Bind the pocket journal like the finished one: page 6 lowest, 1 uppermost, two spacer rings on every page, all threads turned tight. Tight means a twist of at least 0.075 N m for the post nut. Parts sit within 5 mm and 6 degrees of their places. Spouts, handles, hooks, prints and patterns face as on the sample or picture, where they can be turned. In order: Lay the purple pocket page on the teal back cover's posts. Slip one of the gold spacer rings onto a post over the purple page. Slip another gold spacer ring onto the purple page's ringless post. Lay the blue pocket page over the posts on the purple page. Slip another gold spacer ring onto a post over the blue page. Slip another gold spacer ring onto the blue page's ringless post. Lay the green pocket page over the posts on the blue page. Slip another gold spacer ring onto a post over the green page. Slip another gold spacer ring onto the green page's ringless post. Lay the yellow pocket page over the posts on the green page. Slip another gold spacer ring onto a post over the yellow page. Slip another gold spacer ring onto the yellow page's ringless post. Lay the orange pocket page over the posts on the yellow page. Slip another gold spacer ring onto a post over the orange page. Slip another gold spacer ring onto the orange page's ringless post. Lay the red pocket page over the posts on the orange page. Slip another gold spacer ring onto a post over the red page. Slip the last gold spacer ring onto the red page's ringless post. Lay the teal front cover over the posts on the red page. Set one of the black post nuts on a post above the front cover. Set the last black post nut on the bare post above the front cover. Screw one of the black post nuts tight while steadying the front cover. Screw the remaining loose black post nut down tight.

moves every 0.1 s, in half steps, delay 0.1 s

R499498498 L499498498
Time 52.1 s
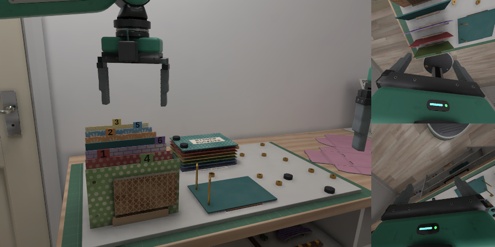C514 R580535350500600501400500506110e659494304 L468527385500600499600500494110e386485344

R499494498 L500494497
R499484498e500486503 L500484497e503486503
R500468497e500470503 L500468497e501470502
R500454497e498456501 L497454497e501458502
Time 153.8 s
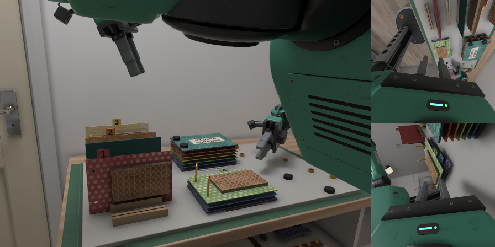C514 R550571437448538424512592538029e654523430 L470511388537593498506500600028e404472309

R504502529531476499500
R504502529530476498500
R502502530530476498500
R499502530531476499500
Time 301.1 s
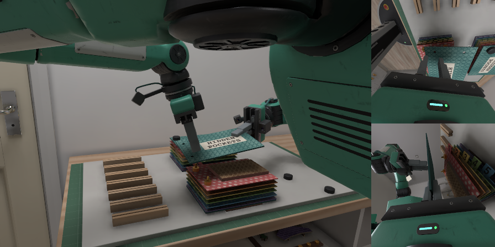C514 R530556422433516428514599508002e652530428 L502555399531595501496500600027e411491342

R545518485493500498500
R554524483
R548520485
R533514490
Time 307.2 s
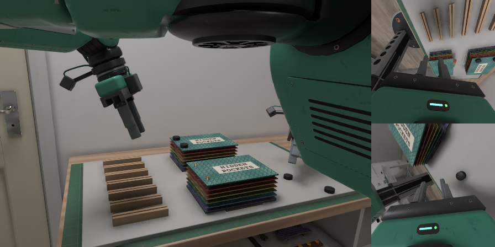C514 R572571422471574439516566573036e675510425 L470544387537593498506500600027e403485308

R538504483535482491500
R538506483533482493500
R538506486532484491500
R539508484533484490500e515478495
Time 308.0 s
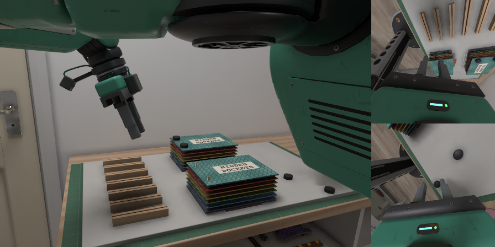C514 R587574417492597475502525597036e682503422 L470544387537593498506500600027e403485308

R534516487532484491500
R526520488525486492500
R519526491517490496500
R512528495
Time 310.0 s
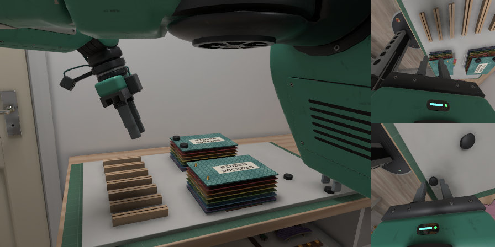C514 R594586414500600500490500600036e683508419 L470544387537593498506500600027e403485308

R500508500
hold
hold
R500500497500500500484
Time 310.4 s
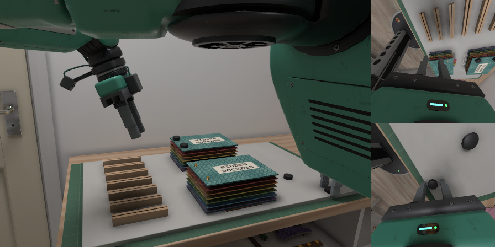C514 R594589415500600500490500600036e683509419 L470544387537593498506500600027e403485308

hold
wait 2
R502496499
R502482499
R499466498
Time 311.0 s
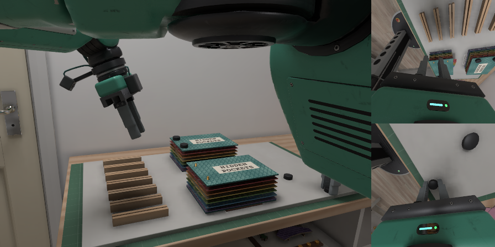C514 R594589415500600500490500600025e683508419 L470544387537593498506500600027e403485308

R490452498500502500500e492480512
R477446498500504500500
R458446497500504500500
R439450494500504500500
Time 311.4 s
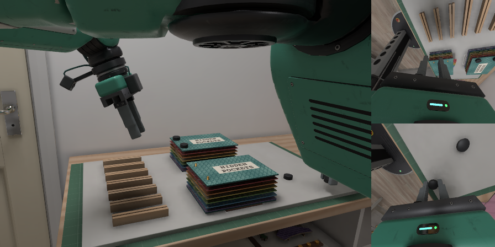C514 R591580415500600500492500600025e682506421 L470544387537593498506500600027e403485308

R423454493500506500500
R407458493500506500500
R396464492500506500500e387508555
R390468492500506500500
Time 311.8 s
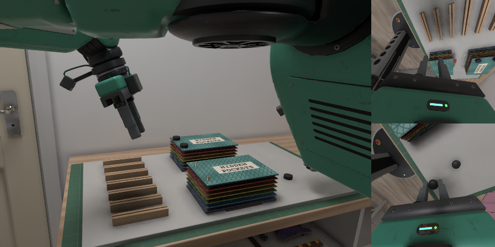C514 R573570414500600500496500600025e660508434 L470544387537593498506500600027e403485308

R388474493
R387478492501504502500
R387480492501506502500
R387482492501506502500
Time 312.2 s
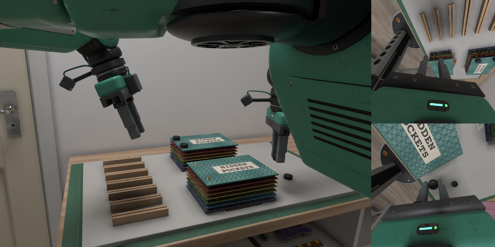C514 R549565413500600500500500600025e634509441 L469544387537593498506500600027e403485308

R387486492501506502500
R387488492500506500500
R387490492498506501500
R391494493500506503500
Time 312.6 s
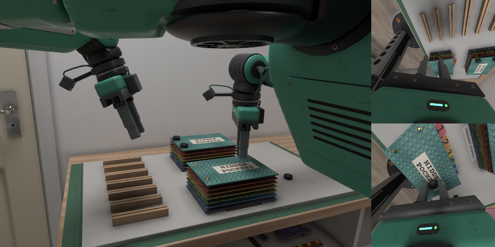C514 R525562411501600500504500600025e610510441 L469544387537593498506500600027e403485308

R407502493
R427510495501504502500
R458516497
R483518499
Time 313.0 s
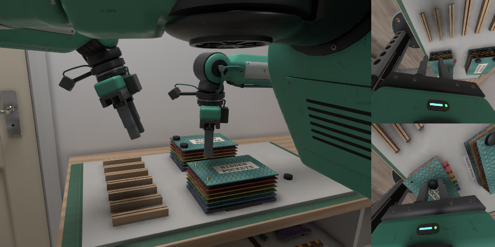C514 R508563410500600500507500600025e596511438 L469544387537593498506500600027e403485308

R497512500
hold
hold
hold
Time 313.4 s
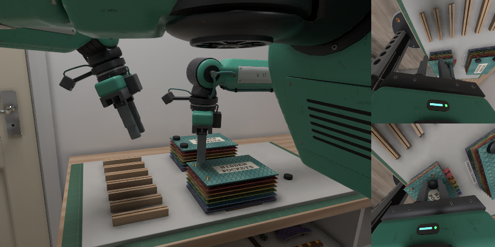C514 R505566410500600500508500600025e594512438 L470544387537593498506500600027e403485308

hold
hold
R504500499
hold
R504498499
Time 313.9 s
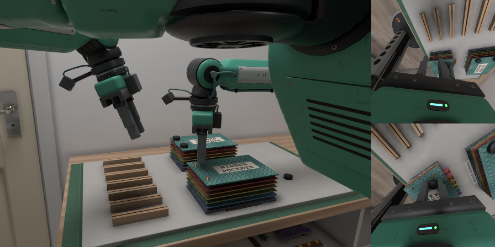C514 R505566410500600500508500600025e594512438 L469544387537593498506500600027e403485308

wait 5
R502500499
R499500498
R496502498
R494502500
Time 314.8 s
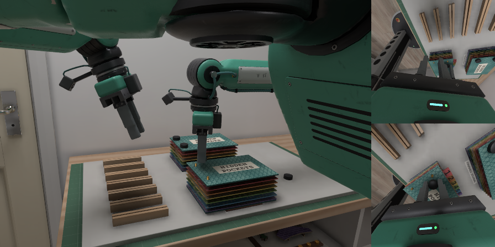C514 R505566411500600500508500600025e594512437 L469544387537593498506500600027e403485308

R492504499
R492502499
R493502498
R494502500
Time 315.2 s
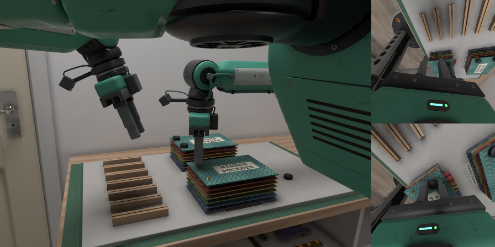C514 R503567411500600500508500600025e592512437 L469544387537593498506500600027e403485308

R494506500
R497508500
R502508499
R502508499
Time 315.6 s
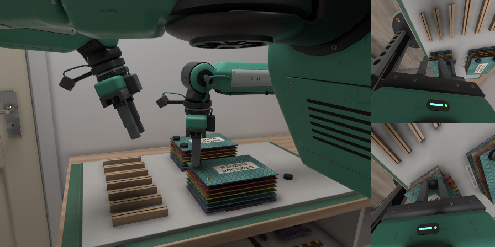C514 R502568411500600500508500600025e591513436 L469544387537593498506500600027e403485308

R503508497
R503506497
R502498499
hold
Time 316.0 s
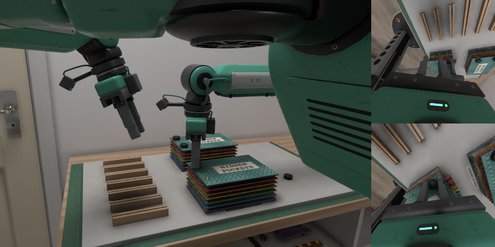C514 R502570411500600500508500600025e591513436 L470544387537593498506500600027e403485308

hold
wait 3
R504498499500500500511
hold
hold
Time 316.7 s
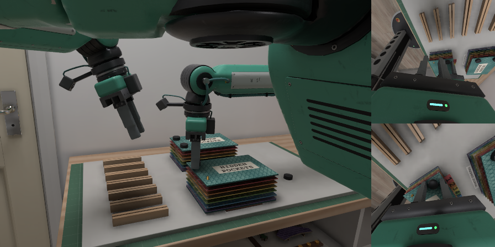C514 R502570411500600500508500600036e591513436 L469544387537593498506500600027e403485308

hold
R502494499
R502482499
R506468500
R515464503
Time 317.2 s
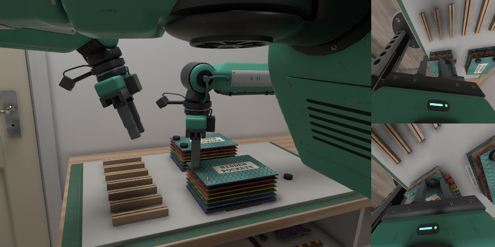C514 R502568411500600500508500600036e591513436 L469544387537593498506500600027e403485308

R533470508500498500500
R560482517500496500500
R584492527500494500500
R601504532500492500500
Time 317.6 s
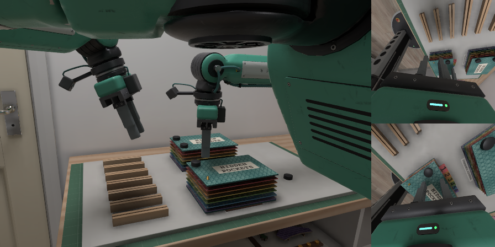C514 R512563414500600500505500600036e602510440 L469544387538593498506500600027e403485308

R609510535500492500500
R610516532500494500500
R608518533500494500500
R607520532500492500500
